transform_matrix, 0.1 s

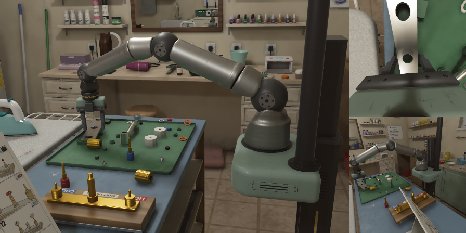R 726 -114 30, -1 -2 -100, -97 -25 1, 63. Base. Camera 48 1176 538, 24 -92 -32, -97 -24 -3
matrix: 0.255 -0.967 -0.006 0.726 -0.967 -0.255 -0.021 -0.114 0.019 0.011 -1.000 0.030; gripper: 0.063
base: 0.000 0.000 0.000

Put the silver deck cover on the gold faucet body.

matrix: 0.255 -0.967 -0.005 0.726 -0.967 -0.255 -0.021 -0.114 0.019 0.011 -1.000 0.030; gripper: 0.044
